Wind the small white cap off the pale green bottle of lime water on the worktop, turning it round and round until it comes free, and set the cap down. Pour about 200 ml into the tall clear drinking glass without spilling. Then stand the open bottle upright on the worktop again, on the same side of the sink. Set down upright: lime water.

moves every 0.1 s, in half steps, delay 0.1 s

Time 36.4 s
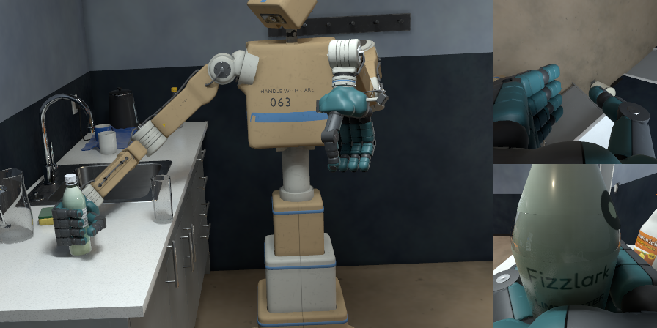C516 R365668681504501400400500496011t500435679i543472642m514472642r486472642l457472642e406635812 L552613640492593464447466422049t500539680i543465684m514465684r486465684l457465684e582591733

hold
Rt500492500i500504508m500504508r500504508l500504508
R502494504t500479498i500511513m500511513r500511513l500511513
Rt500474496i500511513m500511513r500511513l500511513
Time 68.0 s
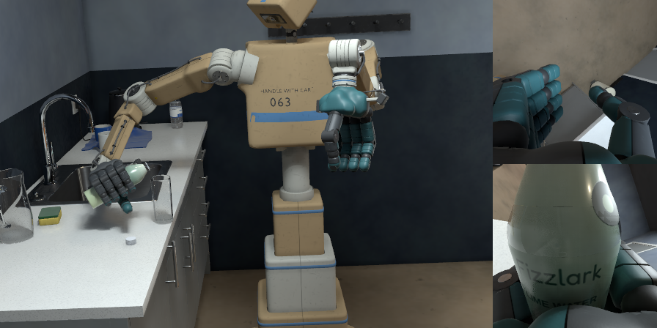C516 R392655728536500407466407487011t500435680i543472643m514472643r486472643l457472643e394607855 L552613640492593464447466422049t500539680i543465684m514465684r486465684l457465684e582591733

R507486498497498518500
R504484501498498516500
R503482502498500513500
R503482502498500513500
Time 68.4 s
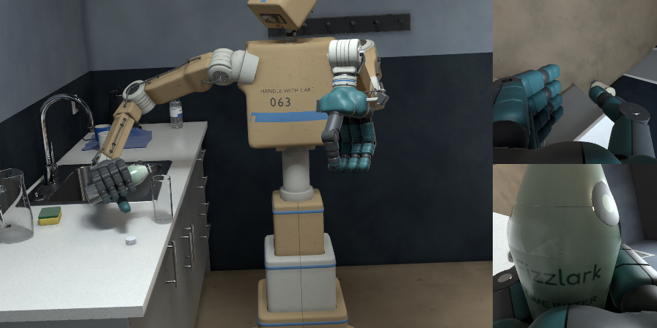C516 R392653727536500407476403490011t500435680i543472643m514472643r486472643l457472643e393605854 L552613640492593464447466422049t500539680i543465684m514465684r486465684l457465684e582591733

R505484504496500515500
R505484504496500515500
R502482504496500515500
R502482504498500513500
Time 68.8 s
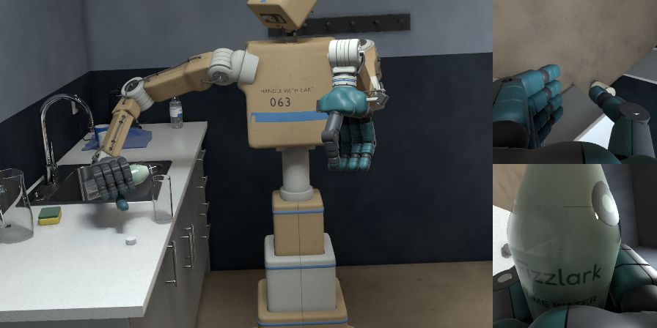C516 R392650727536500407486401494011t500435680i543472643m514472643r486472643l457472643e392602854 L552613640492593464447466422049t500539680i543465684m514465684r486465684l457465684e582591733

R503486502498500509500
R503490502499500504500
R503492502500500503500
R503492502502500504500
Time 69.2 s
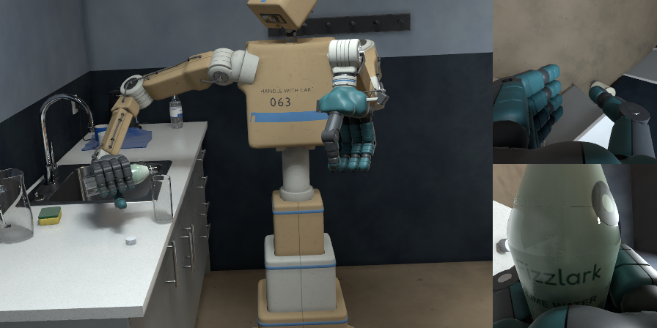C516 R392649727536500407490401496011t500435680i543472643m514472643r486472643l457472643e392601854 L552613640492593464447466422049t500539680i543465684m514465684r486465684l457465684e582591733

R503490502
hold
R504492505500500503500
hold
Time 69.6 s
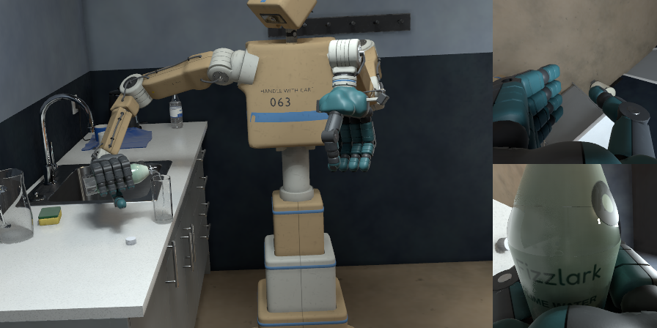C516 R392649727536500407492400497011t500435680i543472643m514472643r486472643l457472643e392599854 L552613640492593464447466422049t500539680i543465684m514465684r486465684l457465684e582591733

R505492504500500503500
R503492502
R503492502502500504500
hold
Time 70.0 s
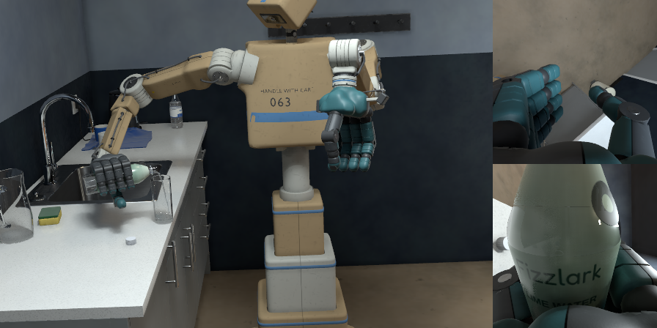C516 R392649727536500407493400497011t500435680i543472643m514472643r486472643l457472643e391599854 L552613640492593464447466422049t500539680i543465684m514465684r486465684l457465684e582591733

hold
R504492505
R502490504500500503500
R503490502
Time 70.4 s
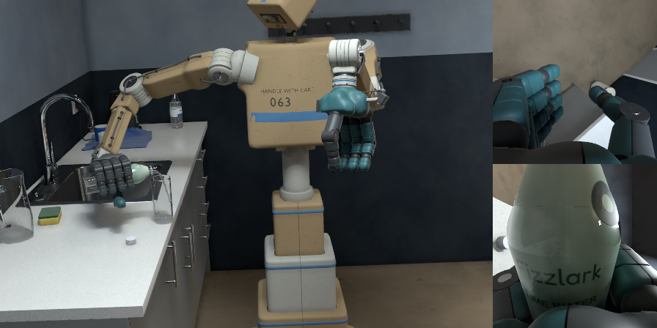C516 R392648728536500407494400497011t500435680i543472643m514472643r486472643l457472643e391598854 L552613640492593464447466422049t500539680i543465684m514465684r486465684l457465684e582591733

R503492502500500503500
R505492504
R505492504502500504500
hold
